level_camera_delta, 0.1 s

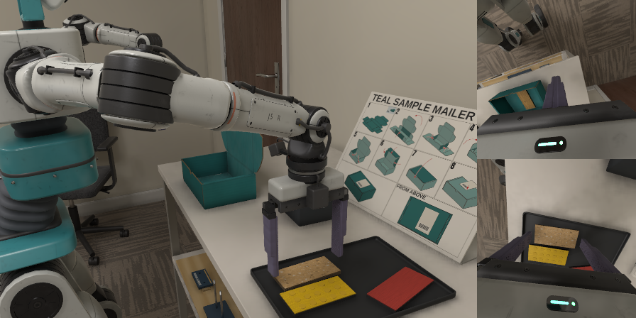R 105 422 635, 0 100 0, 92 0 39, 128. L -266 302 1239, 4 100 -6, -18 6 98, 0. Base. Camera 462, -2 33 95, 100 5 0

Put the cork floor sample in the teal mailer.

R499512501500500500501 L500500500 B500500500
